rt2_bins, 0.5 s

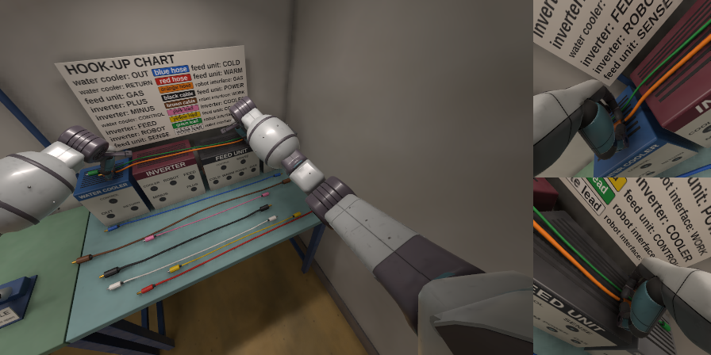R 949 -85 214, 16 -26 -95, 97 24 9, 1, tips 21 43 133, 27 71 137, 9 56 79. L 806 470 216, 1 31 -95, -97 -24 -8, 1, tips 24 -43 133, 28 -72 136, 9 -56 78. Base. Camera 129 -17 737, 70 -15 -69, -21 -98 0

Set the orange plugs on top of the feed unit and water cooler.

0 128 128 128 128 128 128 245 126 116 132 126 140 133 128 128 128 128 127 128 128 128 128 231 127 140 131 125 114 131 128 129 138 128 128 128
